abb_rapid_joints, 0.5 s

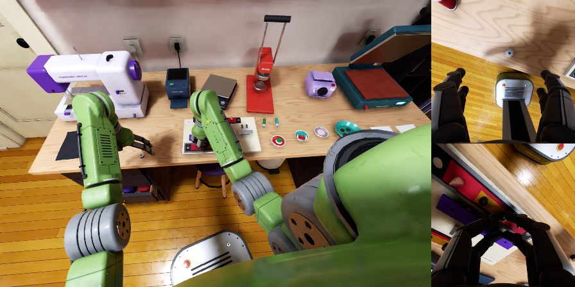R joints -6 -8 56 67 129 139 20, 525 -138 40, 11 5 -99, -41 91 0, 9, tips 18 -12 147, 18 12 146, -18 6 144, -18 -8 144. L joints -6 -5 81 35 123 144 -141, 535 146 95, 0 0 -100, 0 -100 0, 126, tips 18 74 147, 18 -74 147, -18 -74 147, -18 74 147. Torso joints 619. Camera 98 -26 693, 51 -21 -84, -37 -93 0
T_ROB_R: MoveAbsJ [-6.5,-7.8,56.3,66.6,128.8,139.2,20.0], vmax, fine, tool0;
T_ROB_R: g_MoveTo 9.0;
T_ROB_R: Set_thumb [17.9,-12.5,146.6];
T_ROB_R: Set_index [18.4,12.5,146.0];
T_ROB_R: Set_middle [-18.4,6.1,144.4];
T_ROB_R: Set_ring [-18.4,-7.6,144.4];
T_ROB_L: MoveAbsJ [-6.5,-4.7,80.7,35.0,122.8,144.2,-140.7], vmax, fine, tool0;
T_ROB_L: g_MoveTo 126.1;
T_ROB_L: Set_thumb [18.4,74.0,146.6];
T_ROB_L: Set_index [18.4,-74.1,146.5];
T_ROB_L: Set_middle [-18.4,-74.1,146.5];
T_ROB_L: Set_ring [-18.4,74.1,146.5];
Set_torso [618.7];

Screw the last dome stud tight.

T_ROB_R: MoveAbsJ [-7.2,-6.0,53.0,68.6,125.2,140.8,37.8], vmax, fine, tool0;
T_ROB_R: g_MoveTo 0.0;
T_ROB_R: Set_thumb [18.3,-7.1,144.6];
T_ROB_R: Set_index [18.4,5.2,143.3];
T_ROB_R: Set_middle [-18.4,4.4,143.2];
T_ROB_R: Set_ring [-18.4,-5.6,143.6];
T_ROB_L: MoveAbsJ [-6.4,-4.5,80.6,34.9,122.8,144.2,-140.7], vmax, fine, tool0;
